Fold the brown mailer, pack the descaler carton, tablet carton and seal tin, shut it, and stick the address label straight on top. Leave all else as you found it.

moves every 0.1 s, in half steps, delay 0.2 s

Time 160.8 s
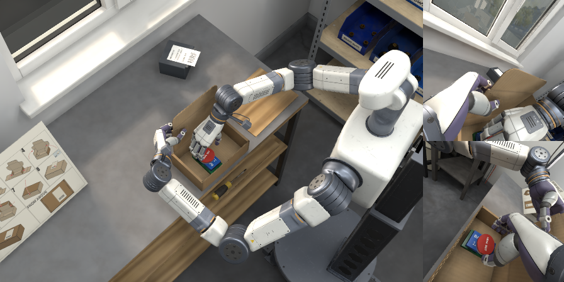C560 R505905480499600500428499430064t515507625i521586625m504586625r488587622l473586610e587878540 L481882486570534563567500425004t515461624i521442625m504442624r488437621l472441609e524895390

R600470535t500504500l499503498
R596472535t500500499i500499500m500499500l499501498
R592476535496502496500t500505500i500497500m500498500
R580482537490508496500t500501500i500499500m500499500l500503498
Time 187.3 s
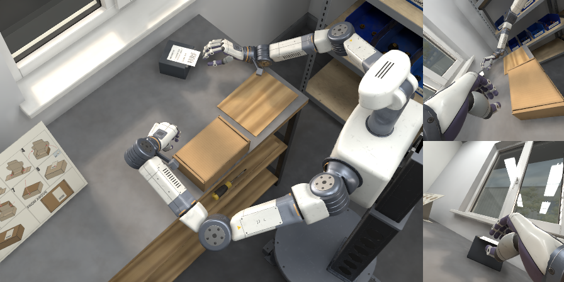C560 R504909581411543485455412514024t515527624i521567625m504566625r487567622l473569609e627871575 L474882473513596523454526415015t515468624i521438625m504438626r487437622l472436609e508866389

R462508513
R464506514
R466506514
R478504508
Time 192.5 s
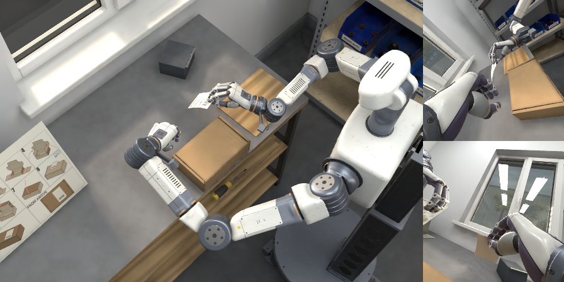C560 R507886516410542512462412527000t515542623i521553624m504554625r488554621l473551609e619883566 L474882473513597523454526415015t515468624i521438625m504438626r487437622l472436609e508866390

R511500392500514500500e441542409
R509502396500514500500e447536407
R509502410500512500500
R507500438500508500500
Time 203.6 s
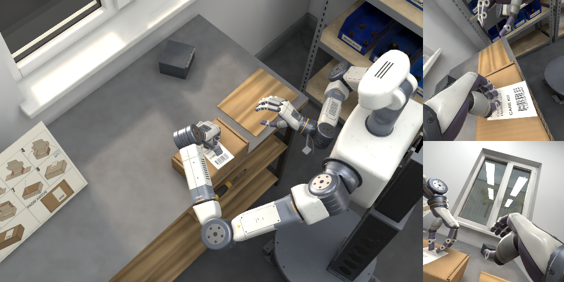C560 R550886502414544527468414539045t515517624i521577626m504577625r488577622l473579609e633903555 L507907485506600499446503416012t515466624i521439625m504438625r487437622l472436609e512875390

L508520488
L502518496
L500516498
L500518500
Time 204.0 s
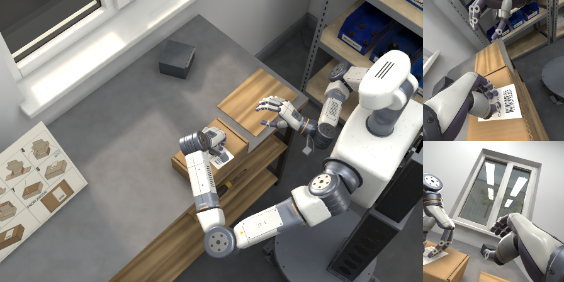C560 R550885502414544527468413539045t515517624i521577626m504577625r488577622l473579609e633903555 L511909480505600500446503416015t515468624i521438625m504438625r487437622l472436609e513875384

L500516500m501500500
L500514498
L502510498
L504500496m500500501
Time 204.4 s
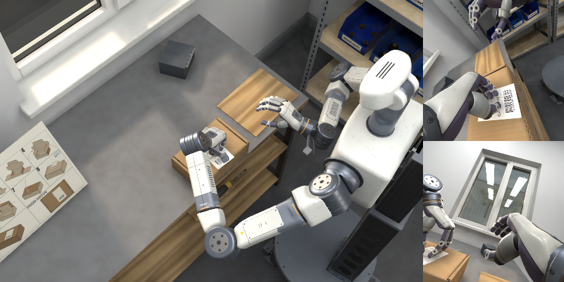C560 R550885502414544527468413539045t515517624i521577626m504577625r488577622l473579609e633903555 L511909480505600500446503416015t515468624i521438625m504438625r487437622l472436609e513875385

L508492490
L516488478
L522492472
L522504474
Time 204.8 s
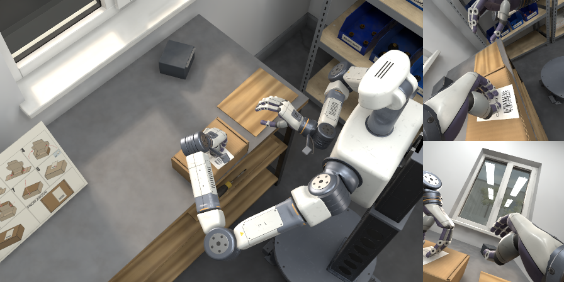C560 R550886502414544527468414539045t515517624i521577626m504577625r488577622l473579609e633903555 L513908479506600499446502416015t515469624i521438625m504438626r487437622l472436609e513875383

L516514482
L508518490
L502516498
L502516500
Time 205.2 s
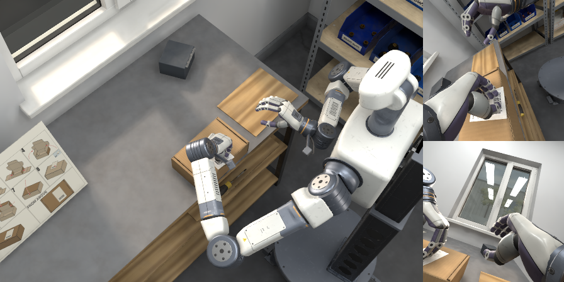C560 R550885502414544527468413539045t515517624i521577626m504577625r488577622l473579609e633903555 L517908474505600500446503416015t514468624i521438625m504438626r487437622l472436609e515874377

hold
Lt502501501
L500510500
L500500502
L496484498t502511501i500491500m500492500r500492500l500491500
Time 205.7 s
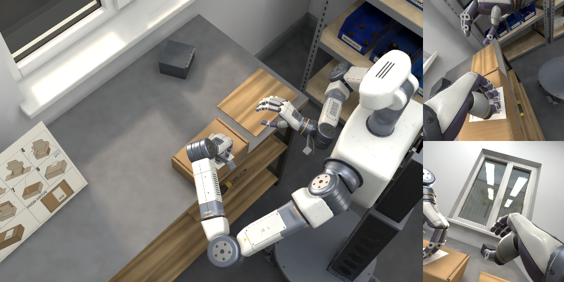C560 R550885502414544527468413539045t515517624i521577626m504577625r488577622l473579609e633903555 L517908474505600499446502416015t514468624i521438625m504438626r487437622l472436609e516874377

L484468490502498498500t503520500i500485500m500485499r500486500l499485500
L466456476506496500500t500515500r500487500l500488500e500472476
L445460457510492500500t499506500m500492500l500493500e507466458
L429466445512490498500t499500500
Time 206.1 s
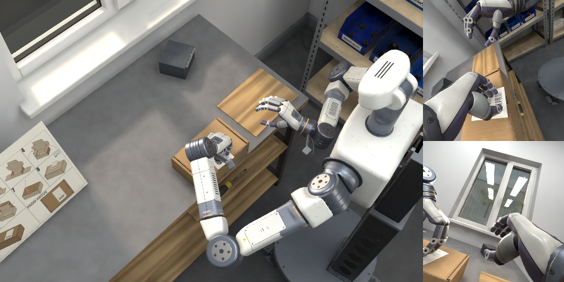C560 R550886502414544527468414539045t515517624i521577626m504577625r488577622l473579609e633903555 L515905473506600500446503416032t516478625i521430626m504430625r487430622l472427610e515873377

L419472435512490496500i500499500
L417472433512488498500
L423474439510488498500
L435478449508492498500
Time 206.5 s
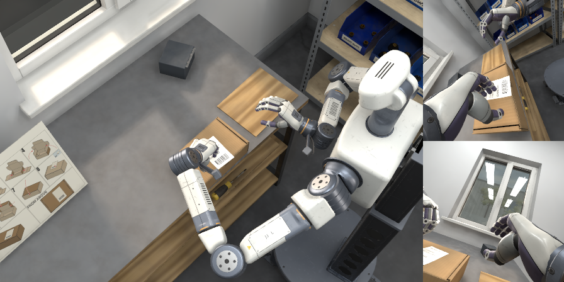C560 R550885502414544527468413539045t515517624i521577626m504577625r488577622l473579609e633903555 L501897462507599508452510413046t515484625i521423626m504423625r487423622l472421610e517866367

L456486465506494500500
L476494482
hold
L498500500500500500500
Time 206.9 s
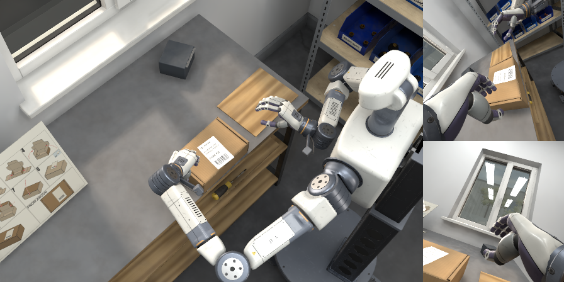C560 R550885502414544527468413539045t515517624i521577626m504577625r488577622l473579609e633903555 L488893452507599515458517411046t515484625i521423626m504423625r487423622l472421610e520863362

hold
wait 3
R502500500
R504498498
hold
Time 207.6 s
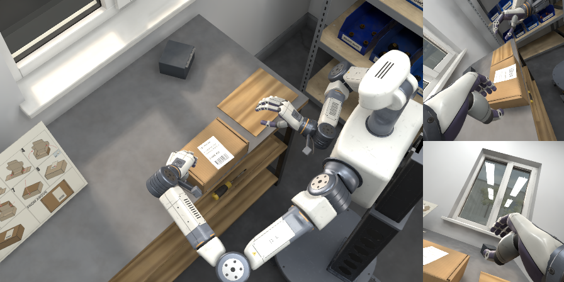C560 R550885502414544527468413539045t515517624i521577626m504577625r488577622l473579609e633903555 L486892451507598516459517411046t515484625i521423626m504423625r487423622l472421610e520863361

hold
hold
hold
hold
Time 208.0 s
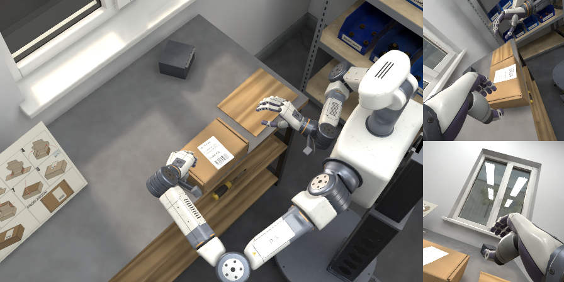C560 R550885502414544527468413539045t515517624i521577626m504577625r488577622l473579609e633903555 L486892451507599516459517411046t515484625i521423626m504423625r487423622l472421610e520863361

hold
hold
hold
hold
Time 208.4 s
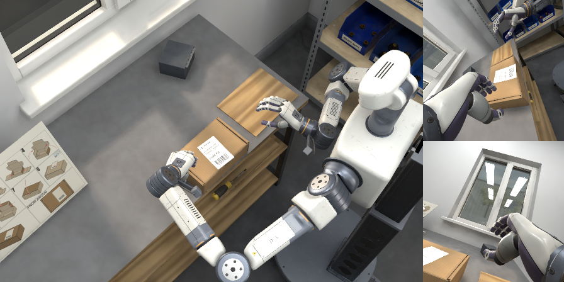C560 R550885502414544527468413539045t515517624i521577626m504577625r488577622l473579609e633903555 L486892451507599516459517411046t515484625i521423626m504423625r487423622l472421610e520863361

hold
hold
hold
hold
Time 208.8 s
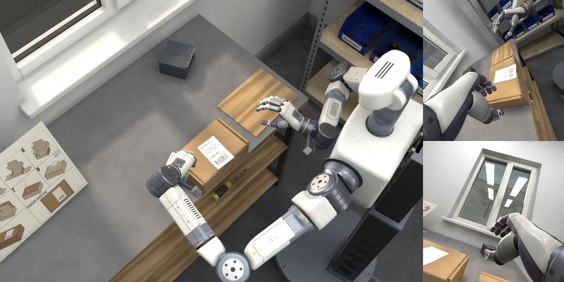C560 R550885502414544527468413539045t515517624i521577626m504577625r488577622l473579609e633903555 L486892451507599516459517411046t515484625i521423626m504423625r487423622l472421610e520863361

done
